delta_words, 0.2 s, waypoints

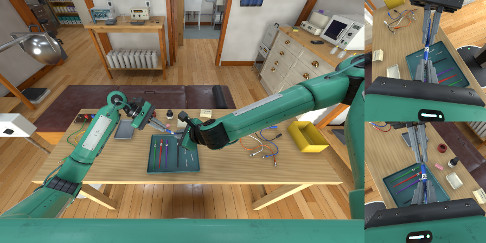R -17 481 352, -54 68 49, 40 -31 86, 8. L -86 477 384, 77 62 -15, -42 31 -85, 6. Camera 659, 0 75 66, 100 0 0

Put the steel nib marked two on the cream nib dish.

R right 2 near 1 tipaway 0 close 8 L left 12 away 6 tipaway 0 close 6
